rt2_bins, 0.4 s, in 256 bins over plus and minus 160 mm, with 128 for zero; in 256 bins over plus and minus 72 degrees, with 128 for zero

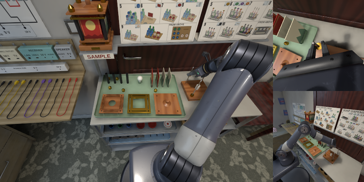R 596 -258 128, 51 31 -80, 53 -85 1, 21. Base. Camera 16 148 692, 62 -3 -78, -6 -100 0

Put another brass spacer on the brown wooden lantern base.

0 128 128 81 129 128 128 211 128 128 128
